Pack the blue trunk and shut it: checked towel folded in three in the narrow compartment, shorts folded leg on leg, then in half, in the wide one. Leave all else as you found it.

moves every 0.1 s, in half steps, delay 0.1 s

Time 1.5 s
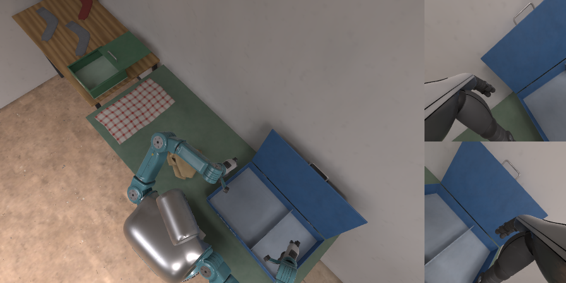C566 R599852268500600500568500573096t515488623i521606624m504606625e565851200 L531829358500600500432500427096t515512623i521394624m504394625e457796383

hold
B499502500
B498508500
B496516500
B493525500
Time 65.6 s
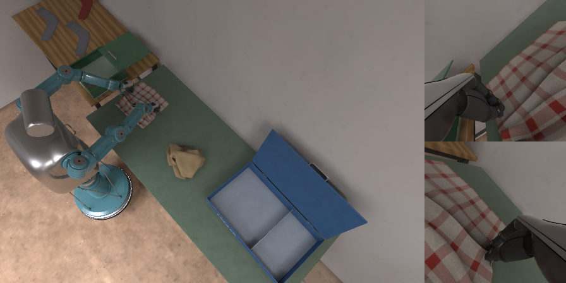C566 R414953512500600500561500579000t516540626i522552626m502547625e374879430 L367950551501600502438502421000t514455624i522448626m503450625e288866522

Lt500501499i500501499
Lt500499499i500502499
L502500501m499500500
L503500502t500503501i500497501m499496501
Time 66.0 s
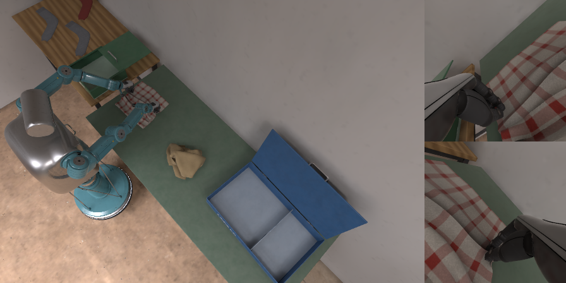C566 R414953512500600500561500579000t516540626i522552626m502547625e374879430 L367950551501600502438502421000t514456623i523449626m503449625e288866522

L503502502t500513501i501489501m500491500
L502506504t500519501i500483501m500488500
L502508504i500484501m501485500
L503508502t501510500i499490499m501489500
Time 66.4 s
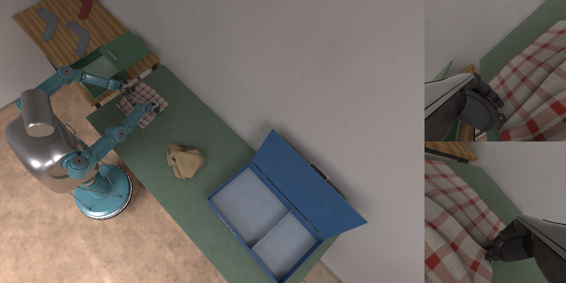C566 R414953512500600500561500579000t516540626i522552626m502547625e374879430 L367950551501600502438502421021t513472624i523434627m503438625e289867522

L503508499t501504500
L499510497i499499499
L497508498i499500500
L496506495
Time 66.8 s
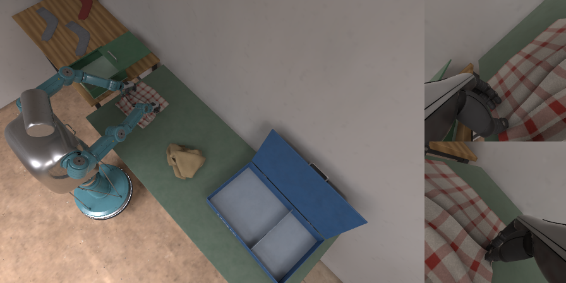C566 R414953512500600500561500579000t516540626i522552626m502547625e374879430 L367952551501600502438502421030t514476624i522431626m504431625e289868521

L494502494
L495502492
L496502495
L498504496
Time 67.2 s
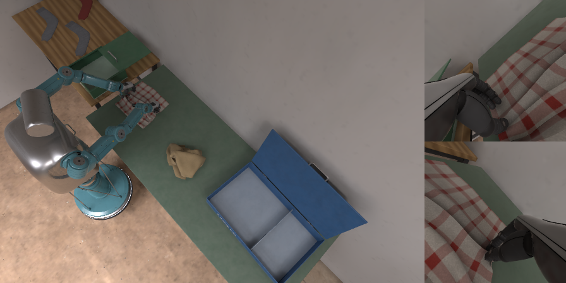C566 R414953512500600500561500579000t516540626i522552626m502547625e374879430 L366952550501600502438502421030t514476624i521431626m504431625e288868522

L498506496
L498506499
L500504500
Lt501500501
L500504500
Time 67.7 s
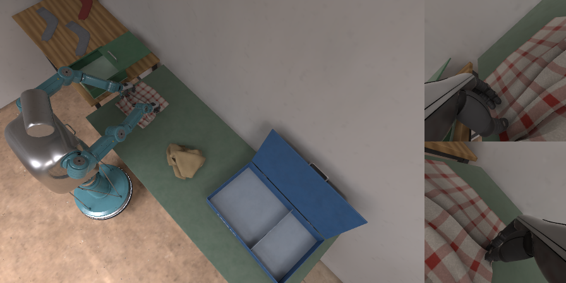C566 R414953512500600500561499579000t516540626i522552626m502547625e374879430 L366953549501600502438502421029t514475624i521431626m504431625e287868522

hold
Lt501500500
Lt501496500i500505500m500503500
L498504499t501494500i500507500m500505500
L498504496i500507500m500505500
L496504495t500495500i500507500m500505500
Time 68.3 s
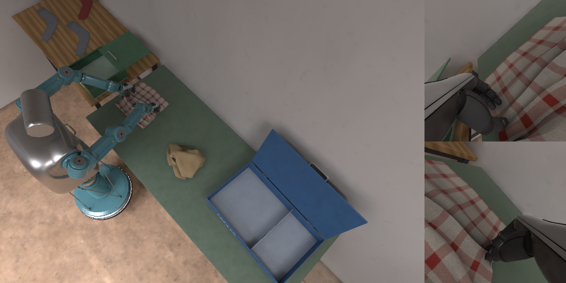C566 R414953512500600500561499579000t516540626i522552626m502547625e374879430 L366953549501600502438502421022t515472625i521436626m504434625e287868522

L496504495t500495500i500507500m500505500
L496504495t500495500i500508499m500505500
L496504495t500495500i500509499m500506500
L494506494t500494500i500508499m500506500
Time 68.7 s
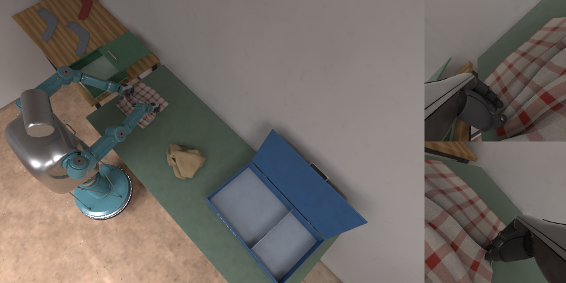C566 R414953512500600500561499579000t516540626i522552626m502547625e374879430 L365953548501600502438502421010t515467625i522444626m504440626e286868522

L496504495t500495500i500506500m500506500
L496504495t500494500i500506499m500506500
Lt500494499i499506498m500506499
Lt500493499m500506499
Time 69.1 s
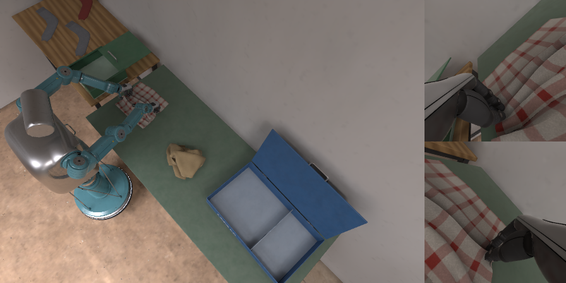C566 R414953512500600500561499579000t516540626i522552626m502547625e374879430 L364953547501600502438502421000t515462625i522450625m504446626e285868523

Lt500492499m500507499
Lm501502499
Lt501494499i500501500m501503499
Lt502484494i499508497m501507497
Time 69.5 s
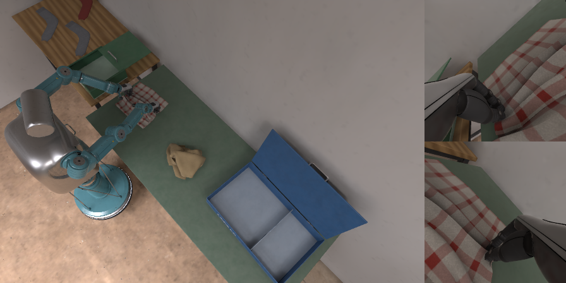C566 R414953512500600500561499579000t516540626i522552626m502547625e374879430 L364953547502600502438503421000t514461626i521451625m504448627e285868523

Lt503473488i498516493m501511495
Lt504466482i497521489m501514492
hold
Lm501514493
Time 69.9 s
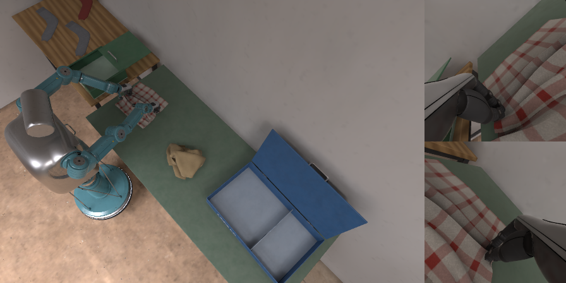C566 R414953512500600500561499579000t516540626i522552626m502547625e374879430 L364953547501600502438503421000t515459625i521453624m505448626e285868523

hold
Lt505467484
Lm504512494
hold
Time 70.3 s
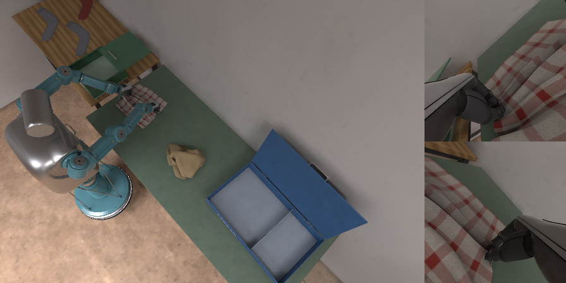C566 R414953512500600500561499579000t516540626i522552626m502547625e374879430 L364953547502600502438502421000t513458624i521454624m502449626e285868523

Li497518491m503513493
hold
hold
hold
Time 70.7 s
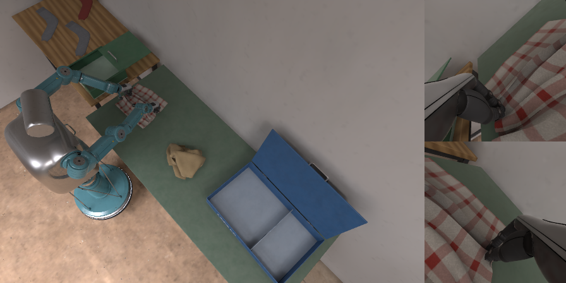C566 R414953512500600500561499579000t516540626i522552626m502547625e374879430 L364953547502600502438503421000t515458625i522453625m505448627e285868523

R500498500500502500500 L498500499
R497490498 L498490499497500501500
R494480494500502500500 L498480499496502502500e499478506
R492472490e527534463 L499470497
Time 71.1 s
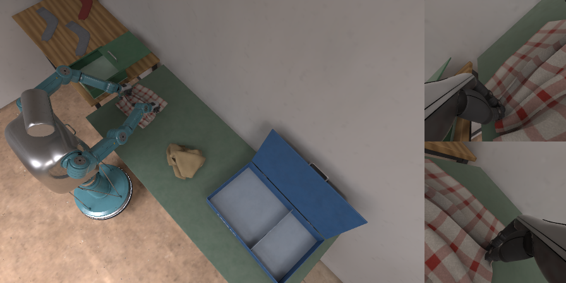C566 R414951512500600500562500578000t516540626i522552626m502547625e376885425 L364951546501600500438501422000t515458625i522453625m505448627e285866523

R489468487500502500500e532522466 L499468495499502502500
R489470487e530514469 L499468495
R490470489500502500500e526506476 L499466497
R490470489e521504480 L497468498499502502500
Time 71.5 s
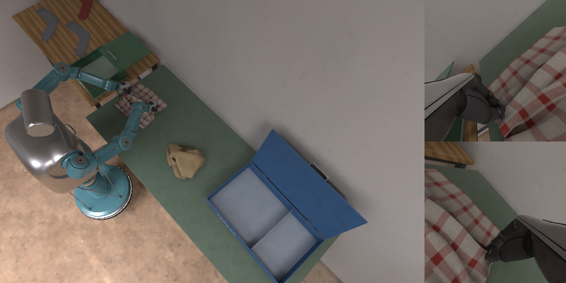C566 R412944509501600500563499577000t516540626i522552626m502547625e383888418 L363944545500600500437500422000t515458625i522453624m505448627e283861525

R492468490 L499468497
R492468490 L499470497500502500500
R492470490499502502500 L498470499
R492472493 L498472499
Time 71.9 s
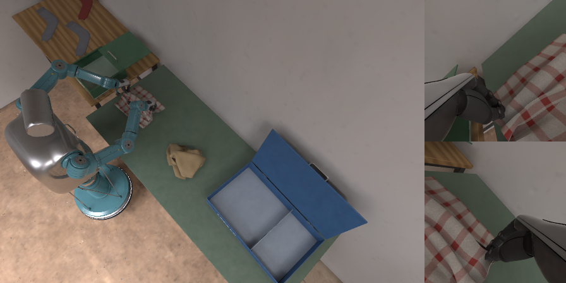C566 R410937507501600500564500577000t516540626i522552626m502547625e385889415 L363937545500600500436500423000t515458625i522453624m505448627e281857526

R496478495 L499480497
R498486496 L499486497
R499492497 L500492500
hold
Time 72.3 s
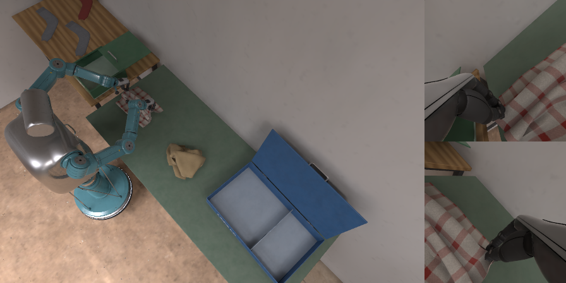C566 R409934506500600500564500577000t516540626i522552626m502547625e386889414 L363934545500600500436500423000t515458625i522453624m505448627e280856527

hold
hold
hold
hold
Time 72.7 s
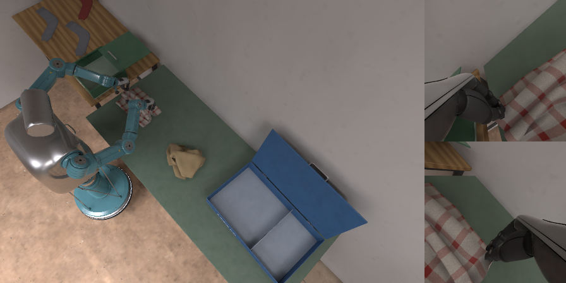C566 R409934506500600500564500577000t516540626i522552626m502547625e386889414 L363934545500600500436500423000t515458625i521453624m505448627e280856527

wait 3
R498488496 L498490496500502500500
R493476491500502500500 L497476493
R492464486500504500500 L495460492500502500500
R491454483 L494452490500504500500
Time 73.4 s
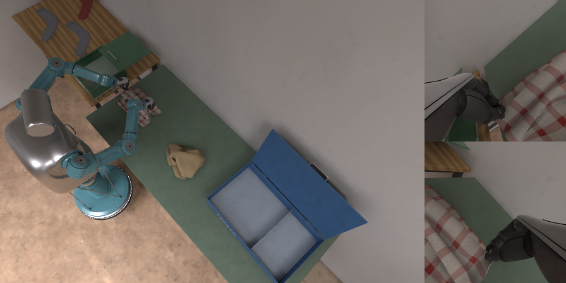C566 R408929504500600500565500576000t516540626i522552626m502547625e388890413 L362929544500600500435500424000t515458625i522453624m505448627e278853527

R491450483500502500500 L493450489e485468505
R489450484500504500500 L494450490500502500500e484466504
R490448485 L495448488500502500500e486470503
R493448484500502500500 L495448488499504502500e485470502
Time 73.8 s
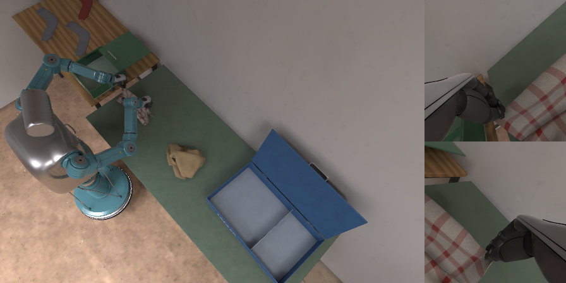C566 R406918501500600500567499575000t516540626i522552626m502547625e390889411 L361918541500600500434500425000t515458625i522453624m505448627e275847528

R493448484500502500500 L495448488
R493448484500504500500 L496448491500502500500
R492450486 L496448491500502500500
R492448486e514478504 L496448491
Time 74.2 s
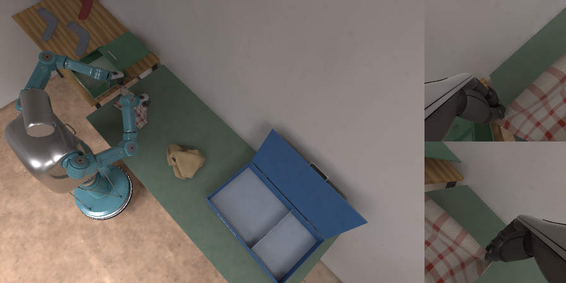C566 R404907498501600501568499573000t516540626i522552626m502547625e392886411 L360907539500600500432500427000t515458625i522453624m505448627e272841529

R494448487497502501500e521470503 L497448489500502500500
R495448488e524462503 L497448489
R494448487500502500500e526460499 L498448492500502500500
R494446487500502500500e526458499 L498446492
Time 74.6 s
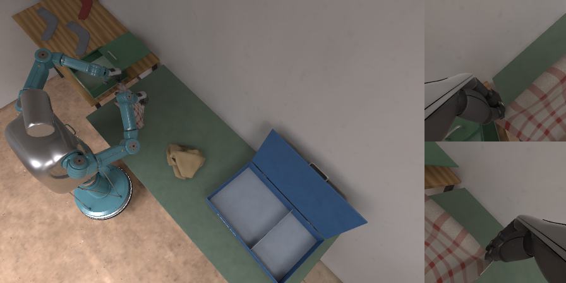C566 R403896495501600500569499572000t516540626i522552626m502547625e397879412 L360896537500600500431500428000t515458625i522453624m505448627e270836528

R497448486500502500500e523456500 L497448489499502502500
R495448488500502500500e522454499 L499448490
R495448488e522452499 L499448490500502500500
R495448488499502502500e519452500 L499448490
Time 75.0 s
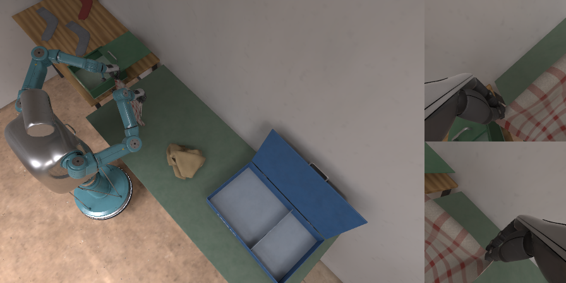C566 R402885492501600500570499571000t516540626i522552626m502547625e402869411 L359884535500600500430500429000t515458625i522453624m505448627e269831528

R495446488e517450499 L498448492500502500500
R495446488500502500500e515448498 L499446490
R497446489500502500500e511456502 L499446490500502500500
R497446489e505464503 L499446490
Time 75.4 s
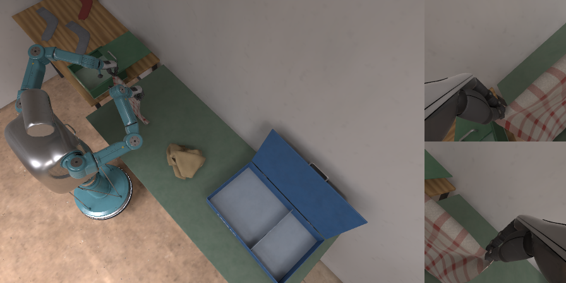C566 R401873490501600500571499571000t516540626i522552626m502547625e405859411 L359873533500600500429500430000t515458625i522453624m505448627e268826527

R497448489e506458501 L500448493500502500500
R497448489500502500500e507452497 L501446491
R500450488e508448495 L501450491
R501454491e507450492 L500454493
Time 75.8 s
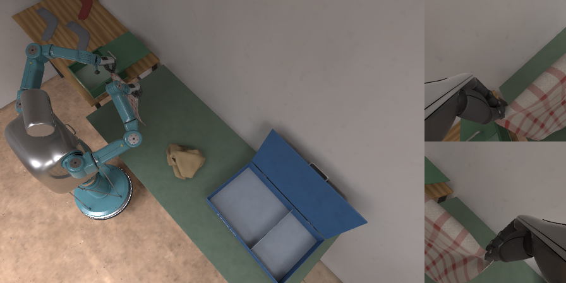C566 R400862487501600500572499570000t516541626i522552626m502547625e406849411 L359862531500600500428500430000t515458625i522453624m505448627e269821525

R500464496e505460491 L500466496
R499474497e501470498 L502474497
R499488497e501486498 L501488498
L500496500
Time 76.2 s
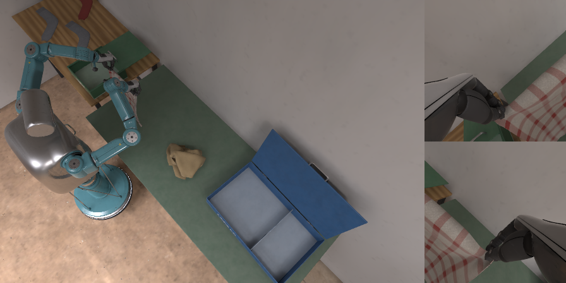C566 R400857486500600500572500570000t516541626i522552626m502547625e407843410 L359856530500600500428500430000t515458625i522453624m505448627e269819524

hold
R500500500
hold
hold
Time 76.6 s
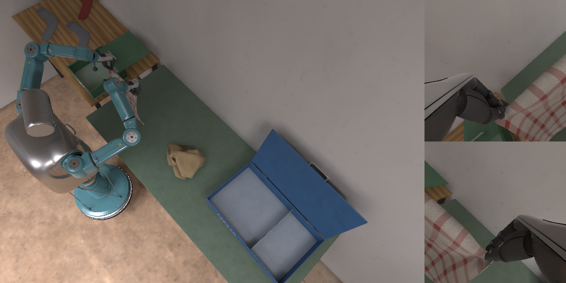C566 R400856486500600500572500570000t516541626i522552626m502547625e407843409 L359856530500600500428500430000t515458625i522453624m505448627e269819524

hold
hold
hold
hold
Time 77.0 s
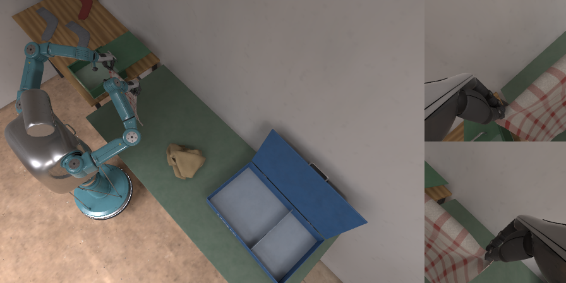C566 R400856486500600500572500570000t516541626i522552626m502547625e407843409 L359856530500600500428500430000t515458625i522453624m505448627e269819524

hold
L500500500500502500500
hold
hold
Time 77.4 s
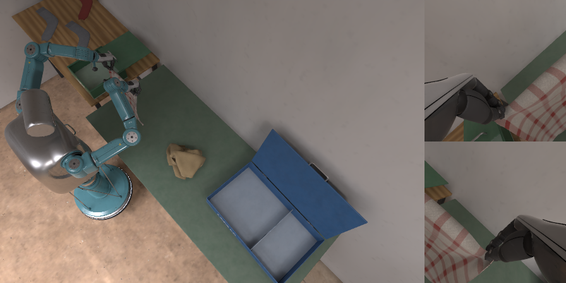C566 R400856486500600500572500570000t516541626i522552626m502547625e407843409 L359856530500600500428500431000t515458625i522453624m505448627e269819524

hold
hold
hold
R498498499500502500500
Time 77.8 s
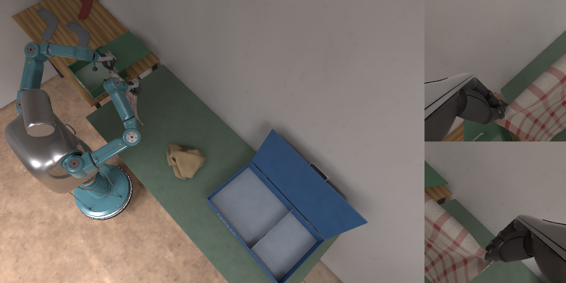C566 R400856486500600500572500570000t516541626i522552626m502547625e407843409 L359856530500600500428500431000t515458625i522453624m505448627e269819524

R496496495500506500500 L504496505500504500500
R489490491500510500500e499482497 L508490510501510498500
R483486490499516502500e498468496 L512486514500516496500
R478482487499520502500e493462503 L514482515501520494500
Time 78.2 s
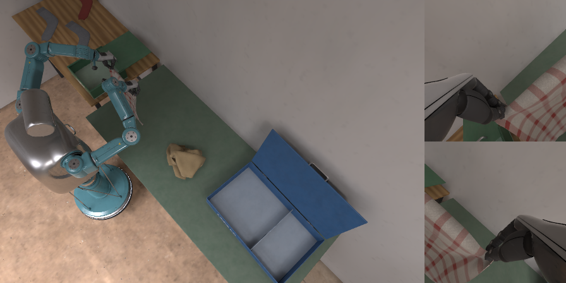C566 R398855485500600500577500564000t516541626i522552626m502547625e407839409 L361854532502600500423501436000t515458625i522453624m505448627e269819524

R474482485498522503500e492458502 L518482517501522494500
R474480485498522503500e490456501 L519482518501522494500
R473478486499522502500e488456505 L519478516504522493500
R472482488499522502500e484460507 L519480511503522495500e502510501
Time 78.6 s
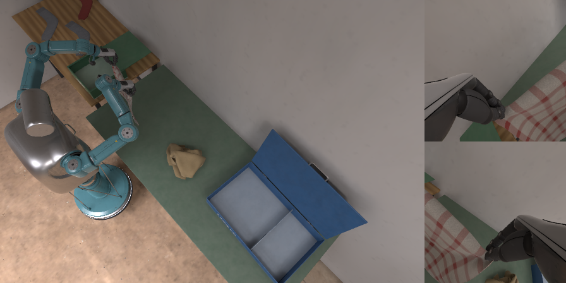C566 R392851482498600500586502551000t516541626i522552626m502546625e405830410 L365850535506600501414506449000t515458625i521453624m505448627e270821525

R473480491498522503500e482460508 L521482512501522494500e512502500
R473478491500522504500e480458507 L522480513501522494500
R470482492499522502500e477460507 L522482511503522495500
R470482492499522502500e473454507 L523480509503522495500
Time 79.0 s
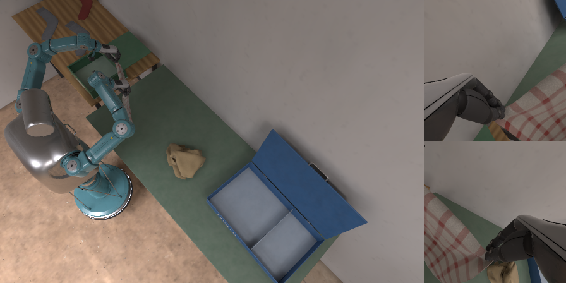C566 R386847480496600500593504536000t516541626i522552626m502546625e400822412 L369846538510599501407510464000t514458625i521453624m505448627e273822524

R471480494499522502500e470454508 L524482507501522494500
R470480496501522503500e468454507 L522482506501522494500
R469480498501522503500e465452505 L523480504501522494500
R470480499498522503500e461456507 L523480504501522494500
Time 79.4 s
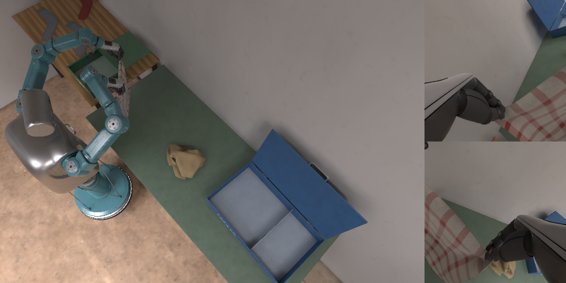C566 R380842479495600500598505520000t516541626i522552626m502546625e394812413 L374842539515599500403514480000t514458625i521453624m505448627e277823524

R469480500498522503500e460462509 L524482503502522492500
R469480500499522502500e458464508 L522482502504520493500
R468480502499522502500e455466508 L523480500503520495500
R470480503501522503500e453466509 L523480497501522494500
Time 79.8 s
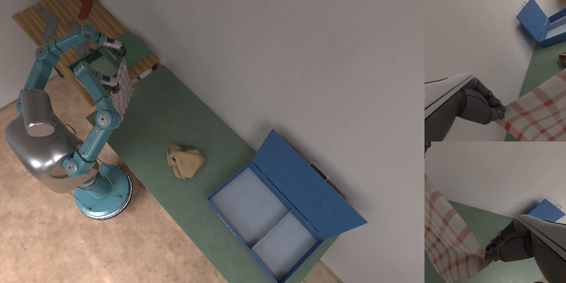C566 R373838479493600500600507504000t516541626i522552626m503546625e384804415 L380838539519598499402519496000t514458625i521454624m505448627e284823522

R474482505501520503500e454470507 L523482497501522494500
R475484506499518502500e455476508 L520484498502518497500
R479488504499514502500e463482508 L515488498502514497500
R486490503499510502500e474488505 L509490496502510497500
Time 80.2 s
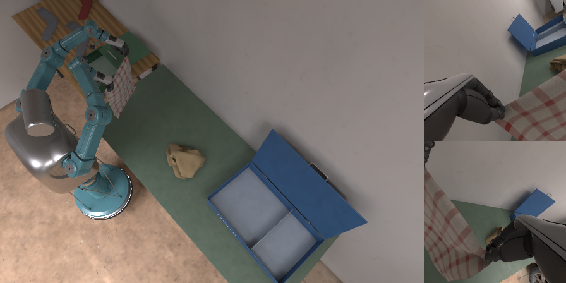C566 R368835480491600501599509491000t516541626i522552626m503546625e375798417 L384834539522597497403522509000t514458625i521454624m505448627e291823519

R493494500500506500500 L504496498
R497498501 L503498499
hold
hold
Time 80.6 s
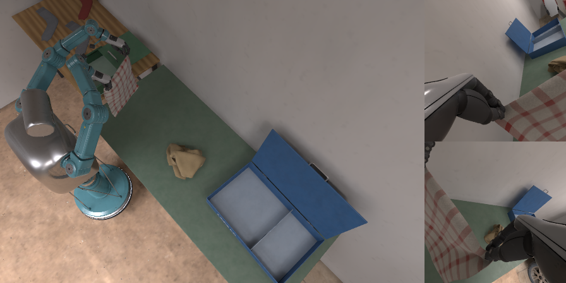C566 R367834481491600501599509488000t516541626i522552626m503546625e373798417 L385834538523597497403523512000t514458625i521454624m505448627e292823518

hold
hold
hold
hold
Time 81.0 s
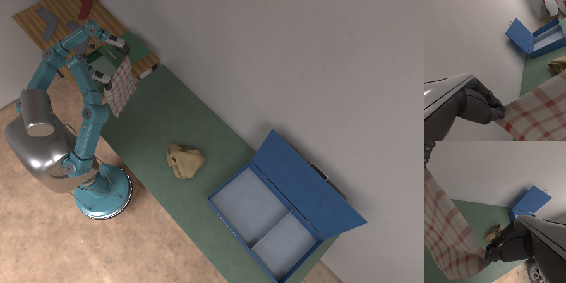C566 R367834481491600501599509488000t516541626i522552626m503546625e373798417 L385834538523597497403523512000t514458625i521454624m505448627e292823518

hold
hold
hold
hold
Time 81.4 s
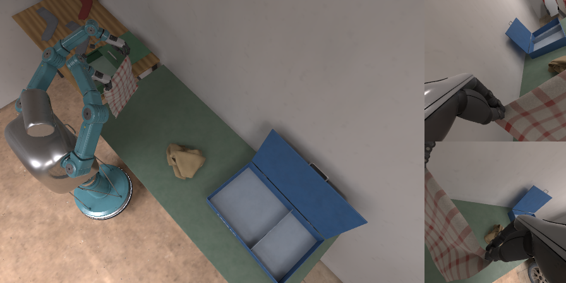C566 R367834481491600501599509488000t516541626i522552626m503546625e373798417 L385834538523597497403523512000t514458625i521454624m505448627e292823518

hold
hold
hold
hold
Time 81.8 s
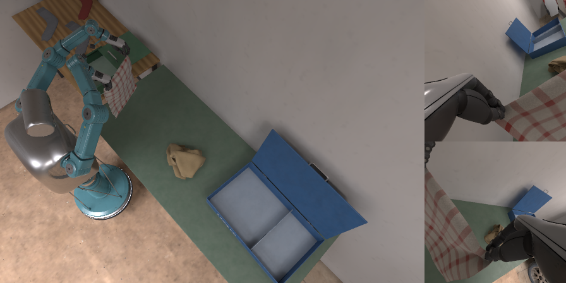C566 R367834481491600501599509488000t516541626i522552626m503546625e373798417 L385834538523597497403523511000t514458625i521454624m505448627e292823518

hold
hold
hold
hold
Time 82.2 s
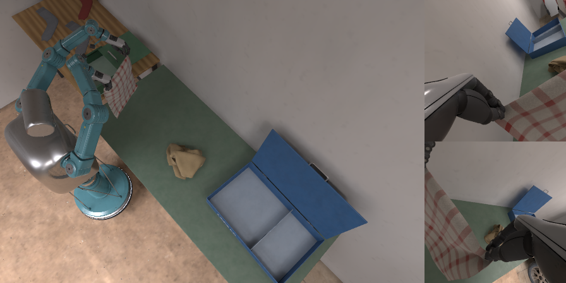C566 R367834481491600501599509488000t516541626i522552626m503546625e373798417 L385834538523597497403523511000t514458625i521454624m505448627e292823518

hold
hold
hold
hold
hold
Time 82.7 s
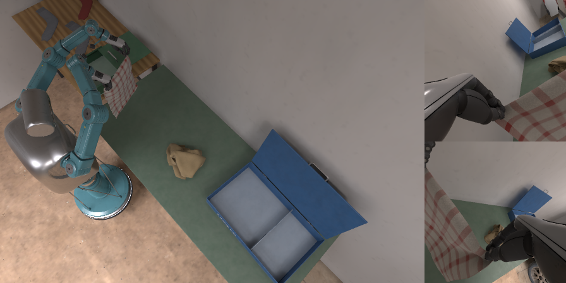C566 R367834481491600501599509488000t516541626i522552626m503546625e373798417 L385834538523597497403523511000t514458625i521454624m505448627e292823518

hold
B501496497
B504489489
B507479480
B510469470
